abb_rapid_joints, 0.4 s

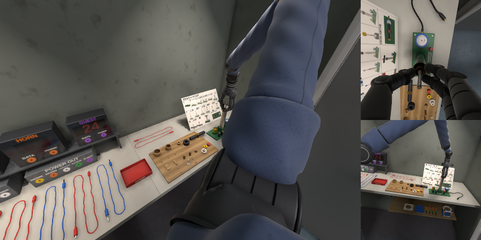R joints 2 131 -62 90 -30 40 -70, 284 -1027 217, 0 -1 -100, -93 36 -1, 14, tips 0 -22 176, 15 17 178, -15 13 178. Torso joints 655. Base. Head -57 33. Camera 100 -85 701, 45 -70 -55, -84 -54 0
MoveAbsJ [2.0,130.7,-62.2,89.9,-30.0,40.0,-70.1], vmax, fine, tool0;
g_MoveTo 14.5;
Set_thumb [0.0,-21.9,176.0];
Set_index [15.2,17.2,177.6];
Set_middle [-15.2,12.9,177.7];
Set_torso [655.4];
Set_base [0.0,0.0,0.0];
Set_head [-57.3,33.2];

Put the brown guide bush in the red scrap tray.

MoveAbsJ [2.1,133.5,-61.9,89.6,-30.8,42.9,-70.6], vmax, fine, tool0;
g_MoveTo 8.7;
Set_thumb [0.0,-18.7,175.2];
Set_index [15.2,14.3,176.7];
Set_middle [-15.2,10.7,176.4];
